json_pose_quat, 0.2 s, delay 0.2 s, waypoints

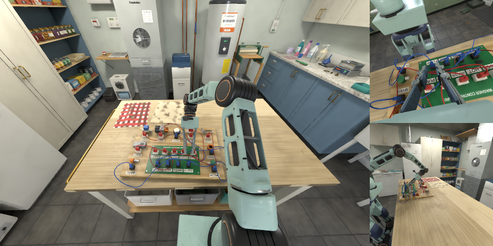R 397 142 108, -75 -2 -67, -2 100 0, 25. Base. Camera 4 140 672, 73 5 -68, 6 -100 0
{"arm": {"position": [0.397, 0.142, 0.108], "rotation": [0.409, 0.011, -0.913, 0.004], "gripper": 0.025}, "base": [0.000, 0.000, 0.000]}

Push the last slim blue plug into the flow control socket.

{"arm": {"position": [0.375, 0.132, 0.205], "rotation": [0.328, 0.011, -0.945, 0.003], "gripper": 0.065}}
